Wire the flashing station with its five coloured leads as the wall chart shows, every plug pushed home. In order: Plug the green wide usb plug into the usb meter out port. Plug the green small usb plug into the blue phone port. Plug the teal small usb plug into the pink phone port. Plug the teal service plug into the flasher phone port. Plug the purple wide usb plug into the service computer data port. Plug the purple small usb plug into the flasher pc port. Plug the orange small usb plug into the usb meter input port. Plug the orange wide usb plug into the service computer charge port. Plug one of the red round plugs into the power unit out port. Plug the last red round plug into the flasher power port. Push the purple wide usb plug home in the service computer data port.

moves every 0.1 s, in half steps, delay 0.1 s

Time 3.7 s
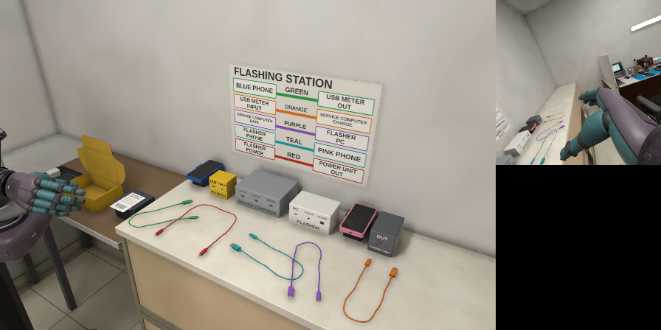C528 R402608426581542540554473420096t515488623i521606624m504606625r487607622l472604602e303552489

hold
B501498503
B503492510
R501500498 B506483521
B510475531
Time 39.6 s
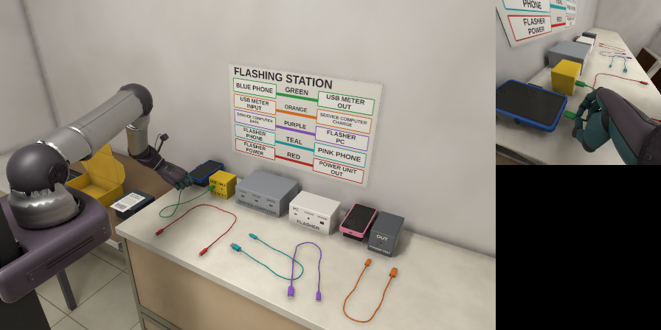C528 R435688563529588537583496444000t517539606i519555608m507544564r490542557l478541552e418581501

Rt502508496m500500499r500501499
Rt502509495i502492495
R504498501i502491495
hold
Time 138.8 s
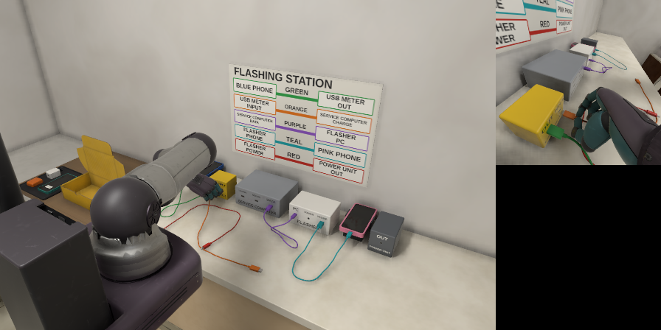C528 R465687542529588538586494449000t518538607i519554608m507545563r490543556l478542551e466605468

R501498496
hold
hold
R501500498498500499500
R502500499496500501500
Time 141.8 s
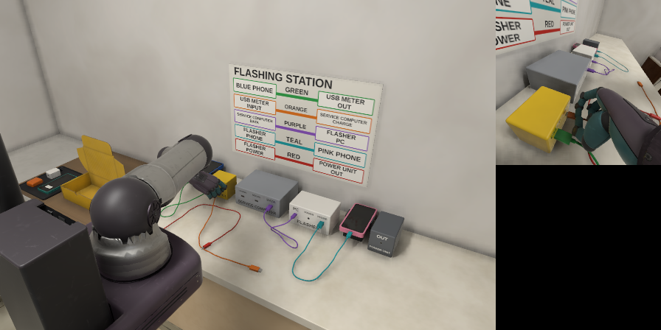C528 R468687546529589535586492449000t517541605i523550606m507545562r490543556l478542551e463606468

R504496501
Rt502508496i500493496
hold
hold
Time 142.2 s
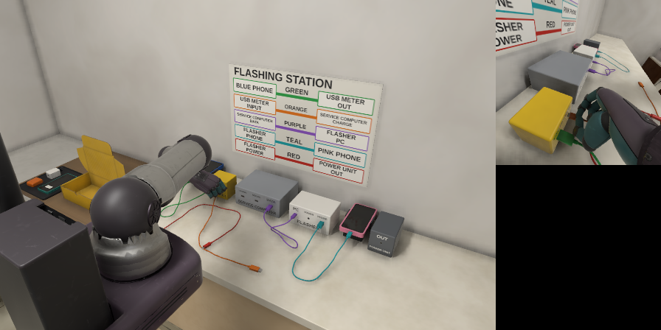C528 R468687546529589535586492449000t516541605i520551607m507545562r490543556l478542551e462606468

Rt502508495
hold
Rt502508496
R501494496503500505500t502504497i498497498m500499503r500499502l500499501
R501492496506500510500t501497500i497505500m500498507r500499504l500499503
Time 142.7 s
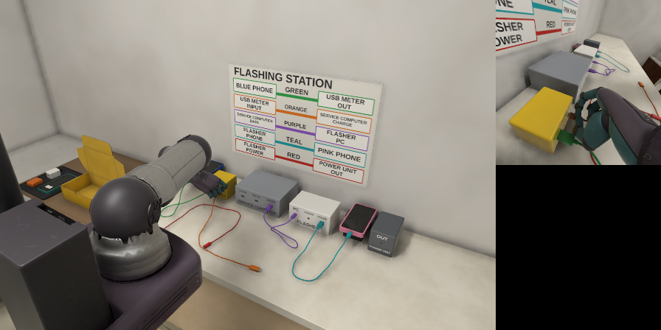C528 R468687546529589535586492450000t517542605i523550606m507545562r490543556l478542551e462606468

R500490494509500513500t501492501i496510501m500499507r500497507l501497506
R497492489508500515500t501492501i498510501m500499508r500498508l501498507
R492494483507500512500i498507501m500500506
R491496481506500510500r500500502
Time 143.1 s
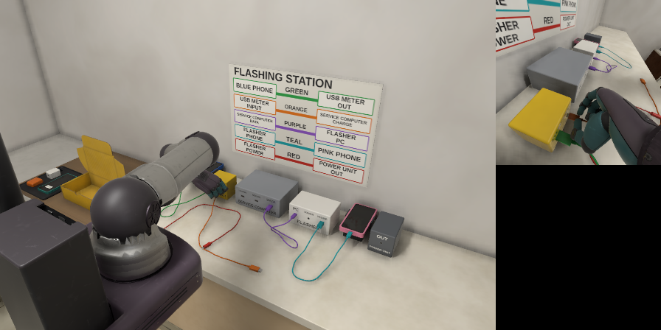C528 R467686546522589539586501449002t518535606i519560607m507543571r490540564l479539557e468604467

R490498483r500500501l500500501
R494500486l500500501
R497502489
hold
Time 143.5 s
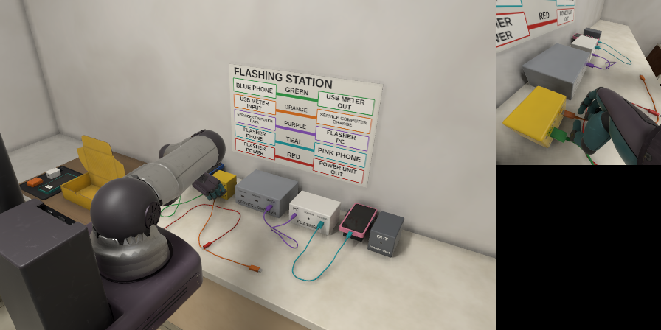C528 R466686543519589541586505449004t518533606i518561608m507543574r490540566l479539559e472602466

hold
hold
R505498497503500505500
R509500498508500510500
R511504499508500515500
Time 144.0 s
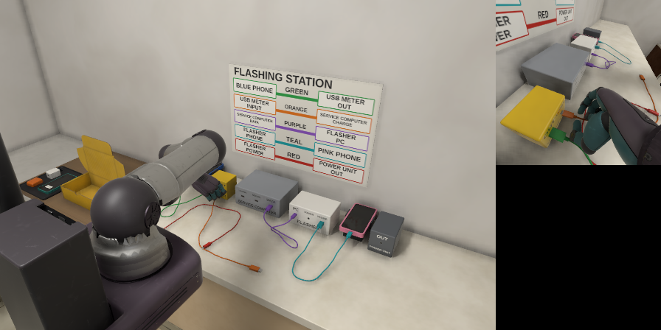C528 R466686543519589541586505449005t518533606i518561608m507543574r490540566l479539560e473602466

R509512498508500515500
R505514497507500512500
R503514497
R501508498
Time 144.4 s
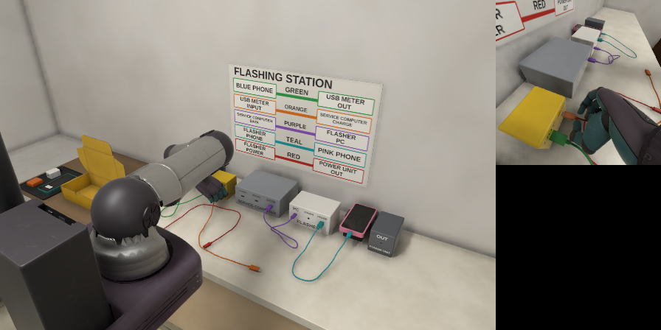C528 R467688543512589545585514450005t518533606i518561608m507543574r490540566l479539560e478602464

hold
hold
Rt500505500i501495500
hold
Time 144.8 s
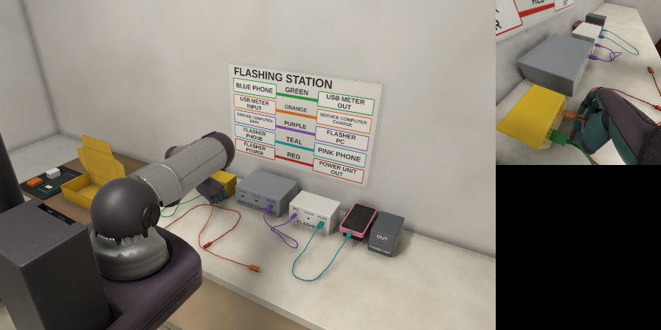C528 R467689544510588546585516450004t518533606i518561608m507543574r490540566l479539560e478603464

hold
Ri500495500
Rt500499499i500498499
Rt501505496i501493496m500500498r500501498l500500498
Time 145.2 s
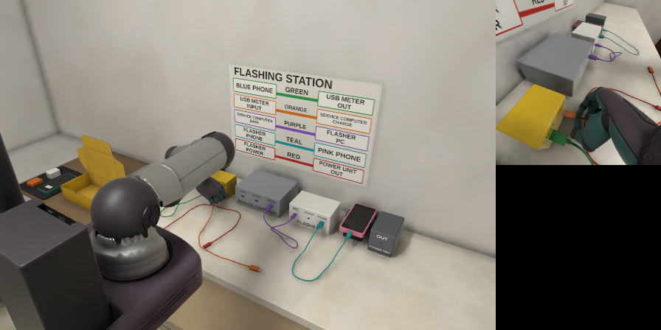C528 R467689543510588546585516450000t518537607i519557608m507543574r490540566l479539560e478603464

Rt502513492i503487492m500500497r500500497
R499496498t502513493m500500497l501500497
R496494499t502513493i503487493m500500497r500500497l501501497
R496492501t502514492i503487492m500500497r500500497
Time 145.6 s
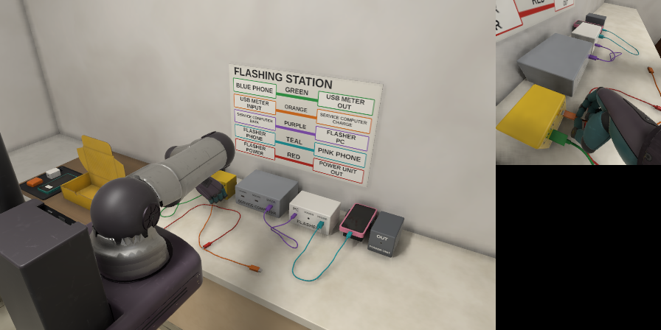C528 R467689544510588546585516450000t518538606i519554607m507543571r490540563l479539557e478603464

R496492501t501515491i503486491m500500497l501500498
Rm500500497r500500497l500500498
hold
Ri503485490m500500497r500501497l500500498
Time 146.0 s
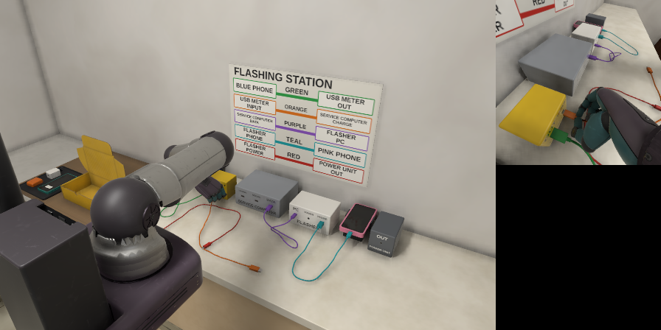C528 R466689544510588546585516450000t518539606i519554608m507544567r490540560l479540554e477603464

hold
Rm500500497l500501498
hold
R500496500t502515491m500501498r499501499
R503496503
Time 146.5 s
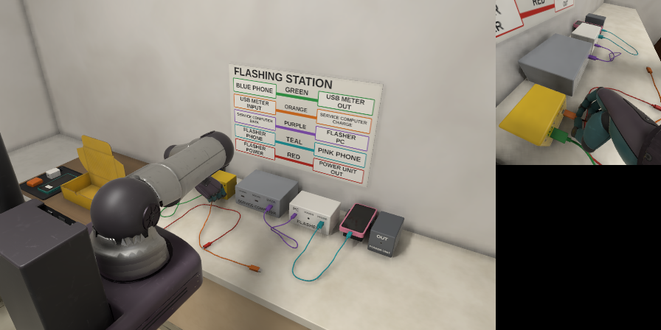C528 R466689544510588546585516450000t518539606i519554608m507544564r490541557l479541552e477602464

R505494505
R506492508r500501499l500501499
R508492510
R509494513
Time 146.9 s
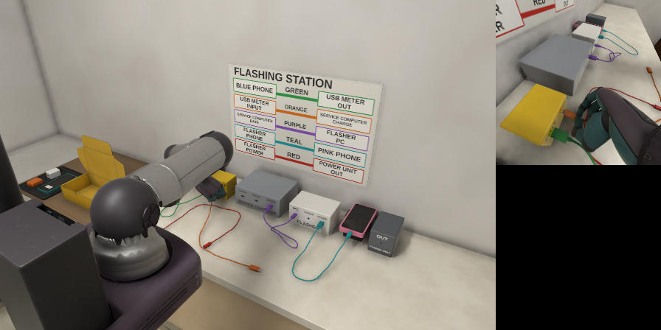C528 R466688544510589545585516450000t517539606i519554609m507545563r490542557l478541551e477603465

R509494513
hold
hold
hold
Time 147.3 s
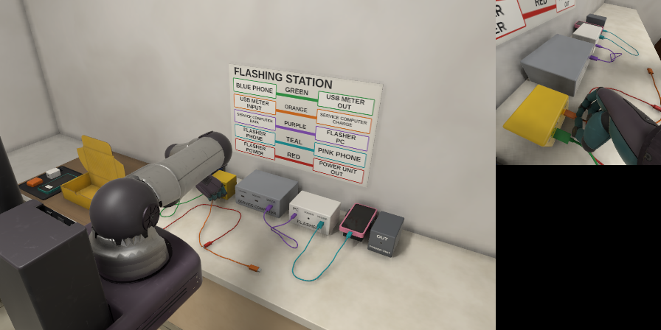C528 R467688545510589545585516450000t517539606i519554609m507545563r490542556l478542551e476603465

R503496503
R501498498
R499498496
Rr500501500
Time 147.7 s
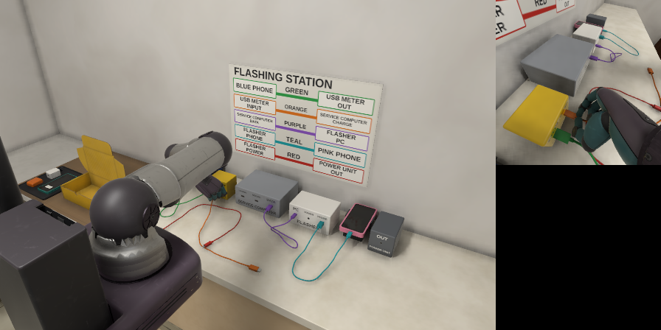C528 R467688545510588545585516450000t517539606i519554609m507545563r490542556l478542551e477603465

Rt501510494i502489492m500500502r500500502l500499501
Rt500501499i500499497m500499507r500498506l501498505
Rt500494500i499506499m499498508r500498505l500499506
Rt500493501i499507499m499499508r500498507l501498507
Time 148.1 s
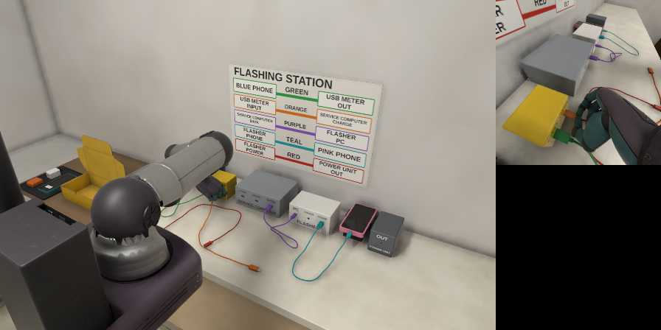C528 R467688545510588546585516450000t518539606i519554609m507544565r490542558l478541552e477603465

R499498496t500492501i499508500m500500502
Rt500497501i499503500m500500502r500500504
Rm500500502r500500502l500500501
Rt500501500i500499500
